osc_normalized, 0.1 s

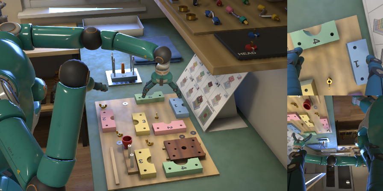R 302 -243 332, 8 76 -64, -100 10 -1, 126, tips 0 -75 146, 12 74 147, -12 74 147. L 669 83 70, 9 27 -96, 93 -36 -1, 126, tips 0 81 143, 12 -79 144, -12 -79 144. Base. Camera 255 -1190 877, 22 83 -52, 97 -25 0

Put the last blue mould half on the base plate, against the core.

[0.000, 0.000, 0.000, 0.000, 0.000, 0.000, -1.00, 0.000, 0.000, 0.000, 0.000, 0.000, 0.000, 0.000, 0.000, 0.000, 0.046, -0.041, 0.007, 0.043, -0.033, -0.273, -1.00, 0.000, 0.000, 0.000, 0.000, 0.000, 0.000, 0.000, 0.000, 0.000, 0.000, 0.000, 0.000]
